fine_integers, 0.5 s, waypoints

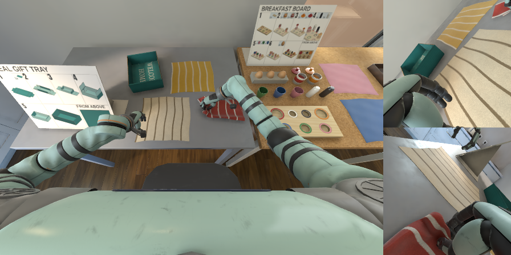R 490 -85 811, 1 4 -100, 2 100 4, 0, tips 13 37 101, 16 50 104, 4 49 103. L 355 225 881, 0 0 -100, -100 0 0, 42, tips 13 -13 104, 18 -67 105, 3 -67 105. Base. Head 0 60. Camera 94 2 1403, 43 0 -90, 0 -100 0
48986,-8486,81076,328,31336,639,27,1318,3687,10084,1628,5000,10381,363,4946,10295,35522,22538,88127,22150,-22243,20,4177,1269,-1259,10443,1759,-6702,10515,316,-6690,10545,0,0,0,4,10518

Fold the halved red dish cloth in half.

48962,-8819,80637,333,31361,578,0,1676,5908,8898,1668,3091,9600,368,4066,10033,35574,22512,88103,22147,-22241,9,4178,1282,-1227,10446,1755,-6708,10512,315,-6684,10549,-4,1,0,1,10517
